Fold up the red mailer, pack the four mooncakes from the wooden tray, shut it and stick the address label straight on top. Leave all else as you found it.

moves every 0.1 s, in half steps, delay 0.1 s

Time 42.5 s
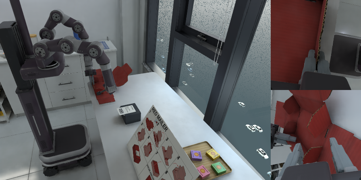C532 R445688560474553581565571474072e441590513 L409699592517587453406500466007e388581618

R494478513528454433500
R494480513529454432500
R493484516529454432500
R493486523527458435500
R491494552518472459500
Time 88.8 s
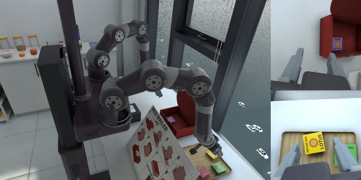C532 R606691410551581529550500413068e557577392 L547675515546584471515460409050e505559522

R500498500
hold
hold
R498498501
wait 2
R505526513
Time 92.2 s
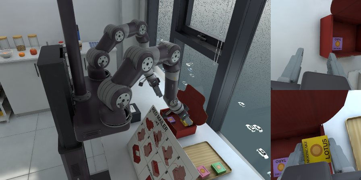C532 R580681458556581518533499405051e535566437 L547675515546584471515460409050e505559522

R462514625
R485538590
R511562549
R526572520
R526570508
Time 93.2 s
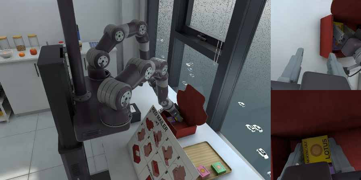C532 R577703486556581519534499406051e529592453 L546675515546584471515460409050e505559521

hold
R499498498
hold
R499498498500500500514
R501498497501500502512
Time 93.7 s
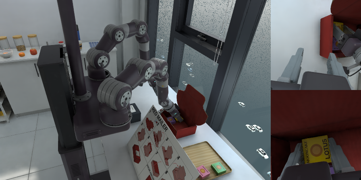C532 R577703486556581519534499406065e529592453 L547675515546584471515460409050e505559522

hold
hold
R492478495
R484442493
R475412482
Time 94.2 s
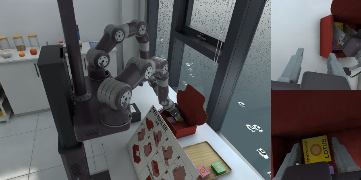C532 R577700486555581520534500406063e529590453 L547675515546584471515460409050e505559522

R471398466
R485416435
R513454400499502498500
R535486375
R543498368
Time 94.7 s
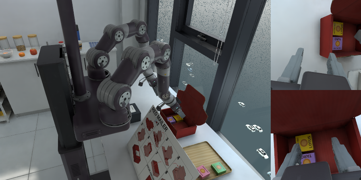C532 R575682471556581520534500406063e529568446 L546675515546584471515460409050e505559522

R543498368
R541496369497500499500
R538498375497510499500e550496424 Le499500498
R536504388499528498500
R537510404500548500500
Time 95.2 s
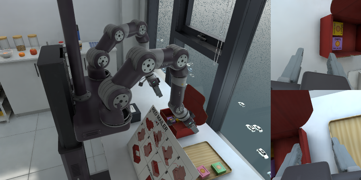C532 R586682439556581518530500404063e542566424 L547675515546584471515460409050e505559521

R533512418500566500500
R531512426500578500505
R528514430500582500500
R528516430500582500500
R529514432500582500500
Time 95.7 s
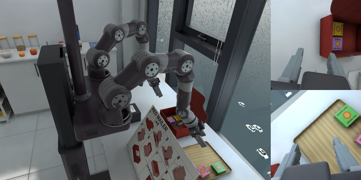C532 R596685418556581482469501405068e548570421 L547675515546584471515460409050e505559521

R531514431500582500500
R531514431500582500500
R530516429500580500500
R530516429502580499500
R521512448502562499500
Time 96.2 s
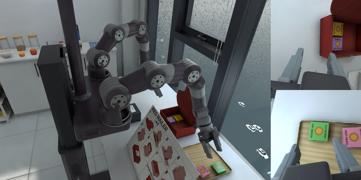C532 R604690399530581449414500450068e556579418 L547675515546584471515460409050e505559521

R509506476502532499500
hold
R498496501500500500500
hold
hold
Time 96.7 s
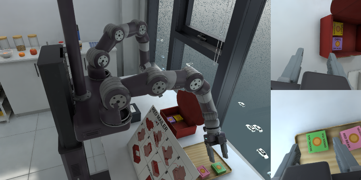C532 R607691394518581444405500469068e558586415 L546675515546584471515460409050e505559521

hold
R502526483500496500500
R505552469499492498500
R505560469
R503548482
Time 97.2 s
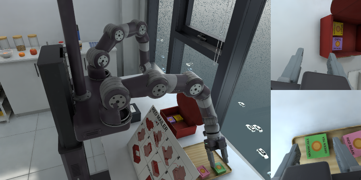C532 R608699390520581444406500466068e559594412 L547675515546584471515460409050e505559521

R499528491
hold
hold
hold
hold
R499498498500500500472
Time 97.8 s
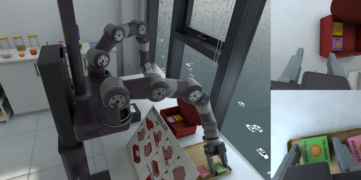C532 R608703389520581444406500466068e559598411 L547675515546584471515460409050e505559521

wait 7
R497498499
hold
hold
R495462499
R494428501500496500500
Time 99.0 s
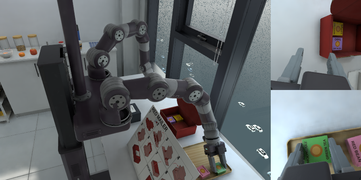C532 R608703389520581444406500466051e559598411 L547675515546584471515460409050e505559521

R488420519500482500500
R478438538498462501500
R468458560498442501500
R463472575498428501500
R461480583498422501500
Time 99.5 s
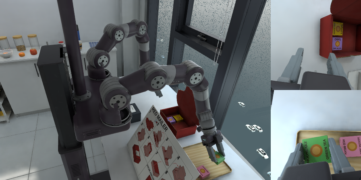C532 R604688396534580451418500443051e556578415 L547675515546584471515460409050e505559521

R461482583499420503500
R461484583501420502500
R463484582500420500500
R464482584500418500500
R464482584500420500500
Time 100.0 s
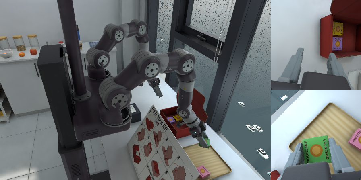C532 R595683418557580485475499403051e547568420 L547675515546584471515460409050e505559521

R463484587500426500500
R462488594500436500500
R462496608501460502500
R458504622
R459510628503496501500
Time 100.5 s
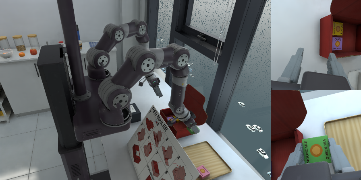C532 R585680442556581518532499405051e542565425 L547675515546584471515461409050e505559521

R466520620
R489544583
R512564544
R525570518
R523566507
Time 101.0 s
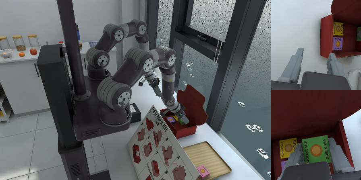C532 R580690466556581519533499406051e535575442 L546675515546584471515460409050e505559521

R515554503
R506542499
R503520498
R501506497
hold
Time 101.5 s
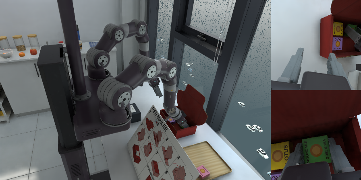C532 R584703468556581519533500406051e537589443 L547675515546584471515460409050e505559521

hold
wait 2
R499498498500500500514
R499498498500500500512
hold
hold
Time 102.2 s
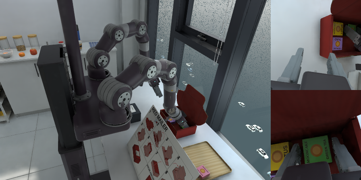C532 R584703468555581519533500406063e537589443 L547675515546584471515460409050e505559521

R495476496
R484438493
R476408479
R475400457
R493420425
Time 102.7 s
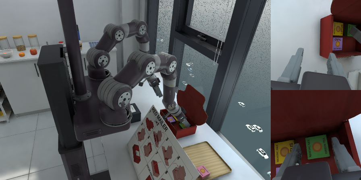C532 R581692466556581520534500406063e535578442 L547675515546584471515460409050e505559521

R523458394
R545488371
R553498365
R550496364499500498500
R544498365e545500395 Le499500498
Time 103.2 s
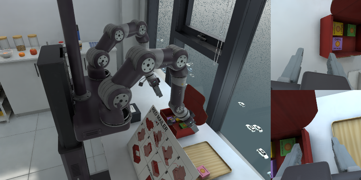C532 R587682440555581520534501406063e543566422 L547675515546584471515460409050e505559521

R530502378498518501500e532502421
R510508403500548504500
R494510427504570507500
R481514439505580509500
R475516442503584510505
